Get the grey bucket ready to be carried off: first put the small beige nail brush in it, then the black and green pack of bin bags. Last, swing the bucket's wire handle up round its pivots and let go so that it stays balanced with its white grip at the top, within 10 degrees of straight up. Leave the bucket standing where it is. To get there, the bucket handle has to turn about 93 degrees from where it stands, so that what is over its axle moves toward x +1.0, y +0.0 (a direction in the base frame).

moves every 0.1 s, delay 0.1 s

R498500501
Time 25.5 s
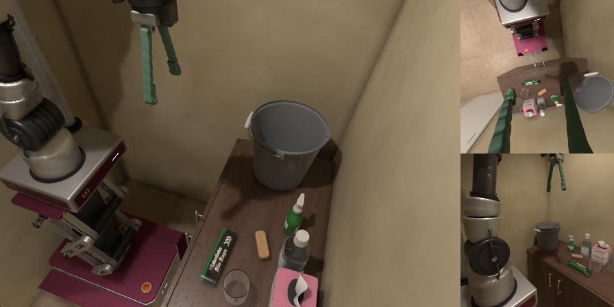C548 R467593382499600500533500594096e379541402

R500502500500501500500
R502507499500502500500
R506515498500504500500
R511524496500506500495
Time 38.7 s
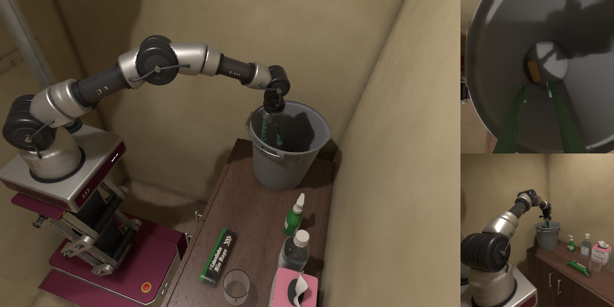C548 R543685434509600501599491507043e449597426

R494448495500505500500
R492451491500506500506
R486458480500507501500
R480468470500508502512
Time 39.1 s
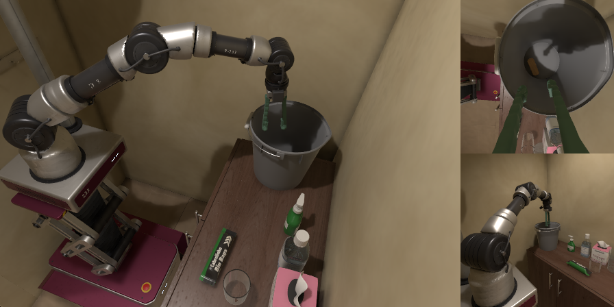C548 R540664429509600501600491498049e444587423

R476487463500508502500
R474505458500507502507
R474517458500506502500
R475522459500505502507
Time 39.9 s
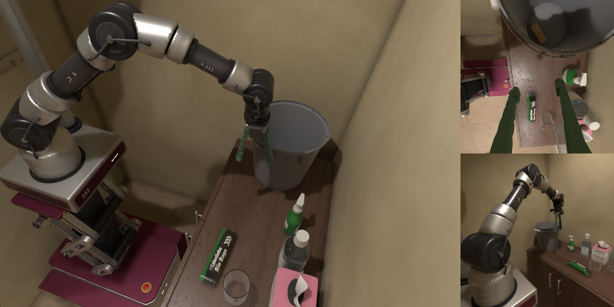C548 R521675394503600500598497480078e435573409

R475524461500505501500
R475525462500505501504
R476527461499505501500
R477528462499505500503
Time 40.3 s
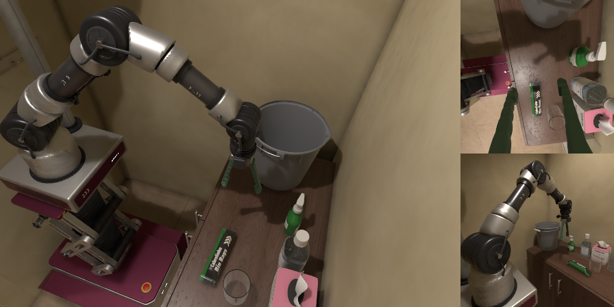C548 R511687376502600500596498473088e435572401

R477529464500505500500
R477530463500505500500
R478530464500505500500
R478531466500505501500
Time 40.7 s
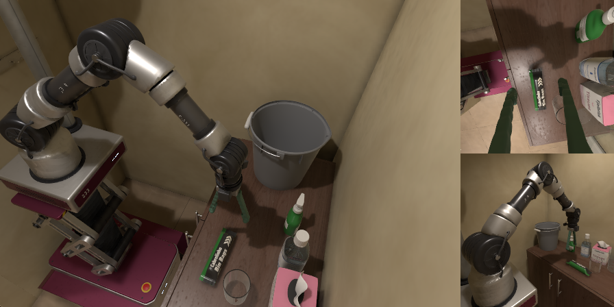C548 R502700360502600500594498466091e437576392

R481528471499504501500
R484523476499503500500
R490515484
R493509491500502500500
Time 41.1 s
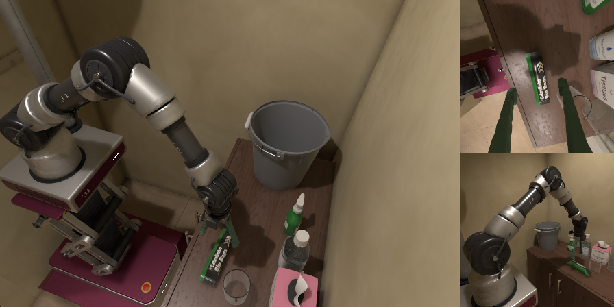C548 R495711349501600500592499462091e439581384

R496503496
hold
hold
hold
hold
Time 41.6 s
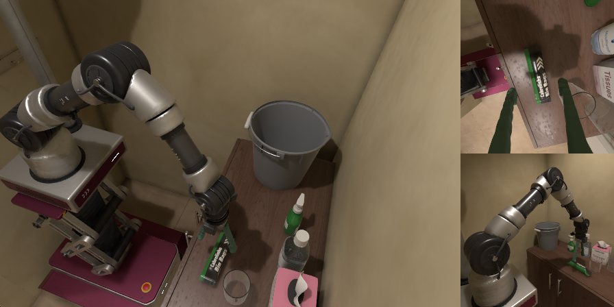C548 R495712348501600500592499460091e439581384

R499503501
R499507500
R500514499
R501521499500500500497
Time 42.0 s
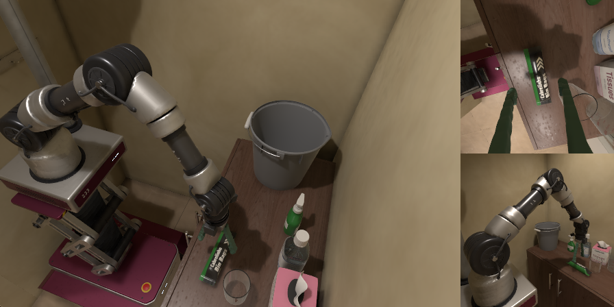C548 R495715348501600500592499460091e441584383

R501528499
R501531499
R500528499500500500494
R499524500500500500492
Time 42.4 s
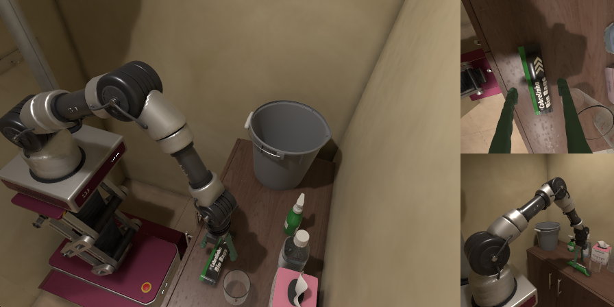C548 R496728347500600500592500460082e446593380

R499517501
R499509501
hold
R498500500
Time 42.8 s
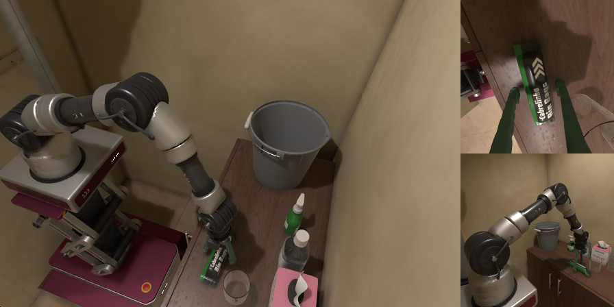C548 R496733348500600500592500460080e447597380

hold
R499499500500500499460
R499499500500500499460
R498499500500500500460
R498499501500500500473
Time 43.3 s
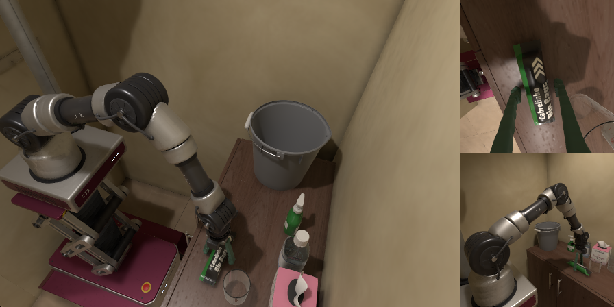C548 R496733347500600500592500460050e447597379

hold
hold
hold
hold
hold
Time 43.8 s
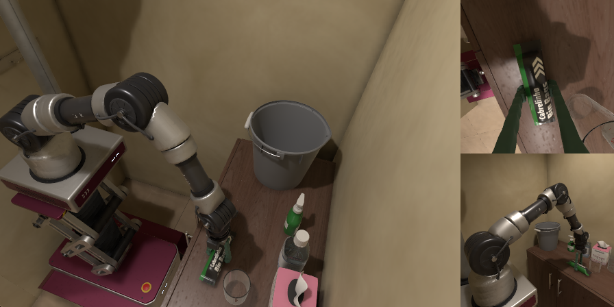C548 R496733348500600500592500460048e447597379

hold
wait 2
R498494501
R498487501
R499476500e500500499
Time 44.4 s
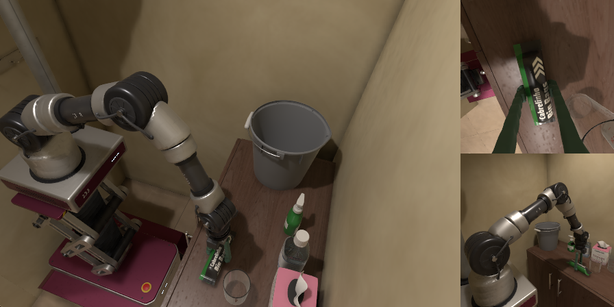C548 R496731348500600500592500460048e446595380

R498466500500499500500e497494500
R499455500500498499500e493487502
R499449501500497499500
R498447500500496498500
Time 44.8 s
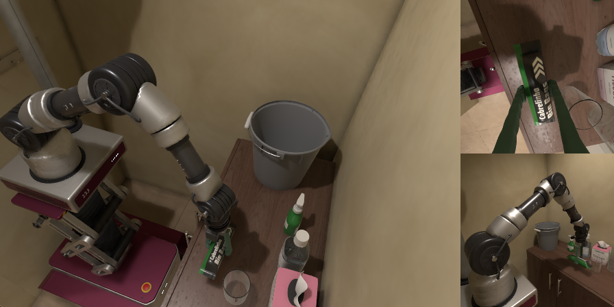C548 R496714348502600500593498463048e440583382

R499446500500495498500
R499445500500495498500
R499446501500494498500
R500445504499494498500
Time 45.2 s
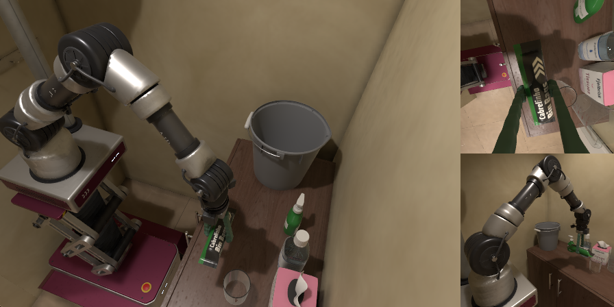C548 R496691348506600500595495471048e429569385

R502447507499494497500
R507449514500494497500
R511452520500493497500
R516459528500493497500
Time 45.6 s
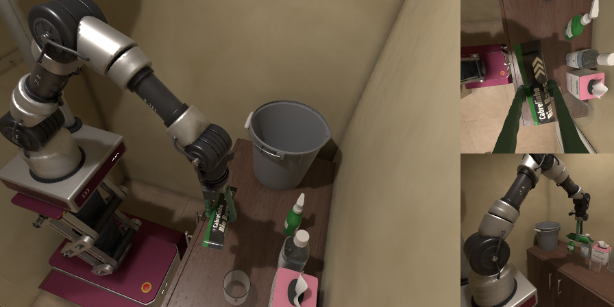C548 R500669353510599500597490480048e420560390

R520468536500493497500
R524477541500493497500
R525486544499493496500
R526493546500494497500
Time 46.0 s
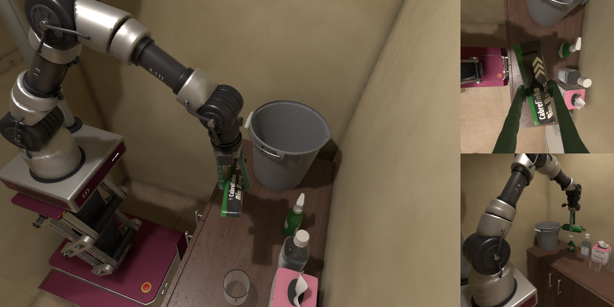C548 R510659370515599500598485490048e419559397

R526496546500495497500
R526499546500495497500
R526499546500495496500
R525498546500495497500
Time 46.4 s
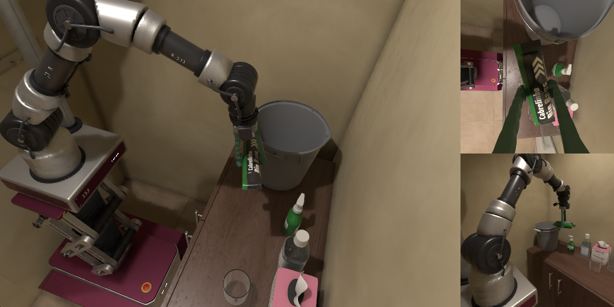C548 R522658390518598501598482498048e424562404

R525498546500494497500
R525499546500494497500
R525498546500495496500
R525498546500495496500
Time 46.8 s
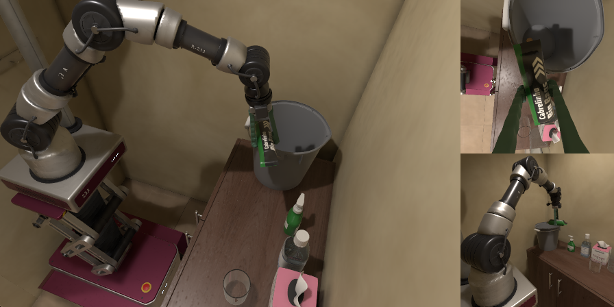C548 R534658410522598503597478507048e431569413

R524498545500495497500
R525499546500495497500
R524499545500495497500
R519499539500495497500
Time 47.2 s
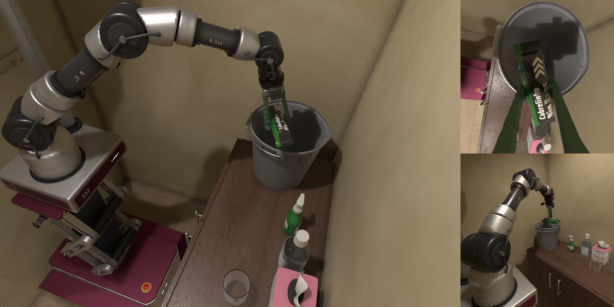C548 R546658430525597504596475514048e439579421

R514498531500496497500
R509498521
R504499513500498498500
hold
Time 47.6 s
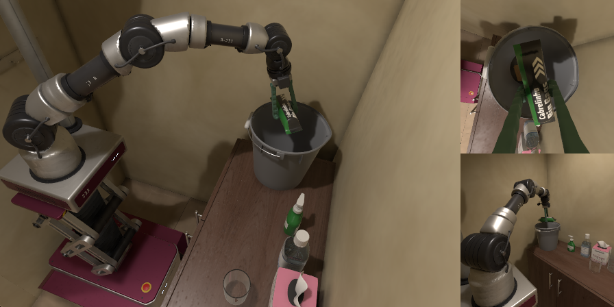C548 R552658440527596505594473518048e444587425

R496499501
hold
hold
hold
hold
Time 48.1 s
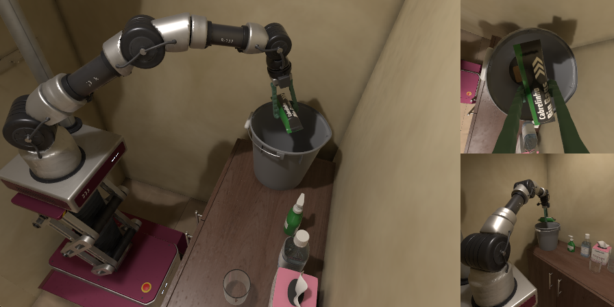C548 R552658440527596505594472519048e444587425

R497503500
R498509501
R500519501
R502528502
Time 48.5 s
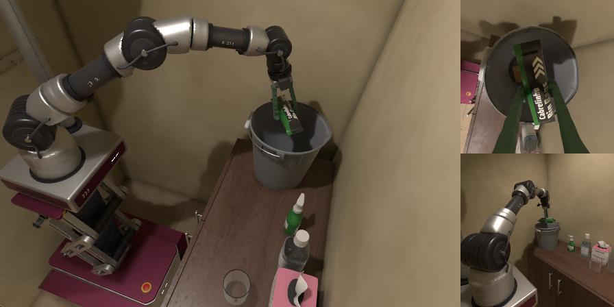C548 R553663440527596505594472519048e445589426

R503538502
R504545502500501499500
R505548502
R504548502
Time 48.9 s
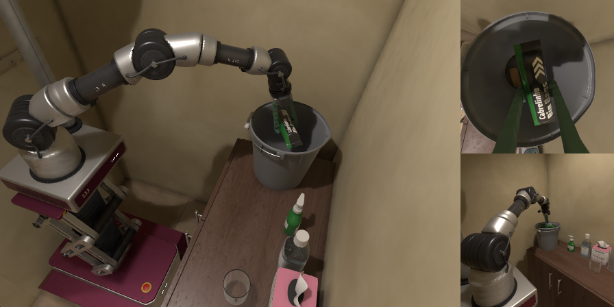C548 R556682441527596505594472518048e450598427

R502549501
R501549501
R499549501
R498549501
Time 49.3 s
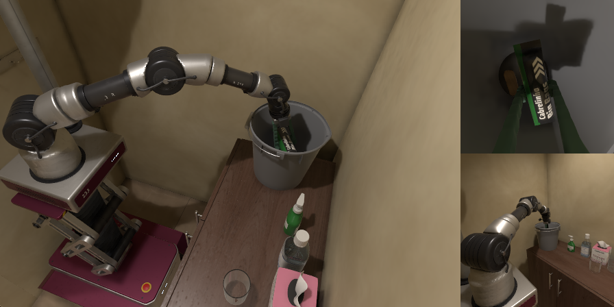C548 R559705441527596505594472518048e455612428

R496547500
R495544500
R495537500
R495529500
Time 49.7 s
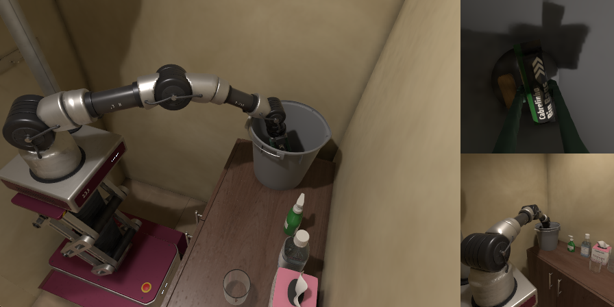C548 R559725441528596505594472518048e458625428

R494518500
R494512500500500500510
hold
R494500499
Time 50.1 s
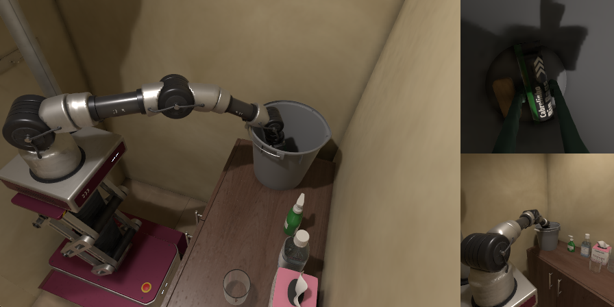C548 R559731442527596505594472518058e458630428

hold
hold
hold
hold
